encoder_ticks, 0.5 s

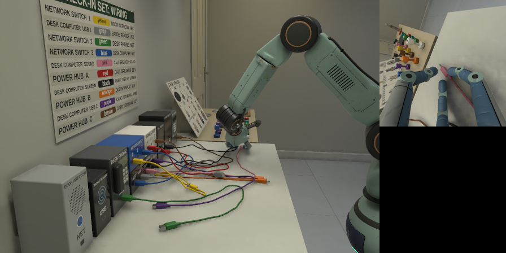R joints 18 24 111 109 -53 137, 378 -344 27, -14 -79 -59, 9 58 -81, 24, tips 0 -20 147, 17 10 146, -17 10 146. Torso joints 115. Base. Camera 354 903 381, 18 -96 -22, -98 -19 -1
2258,2320,3312,3289,1441,3610,24,0,-20,147,17,10,146,-17,10,146,115,0,0,2048

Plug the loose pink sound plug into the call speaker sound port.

2269,2335,3310,3272,1455,3626,12,0,-13,147,13,7,146,-13,8,146,115,0,0,2048
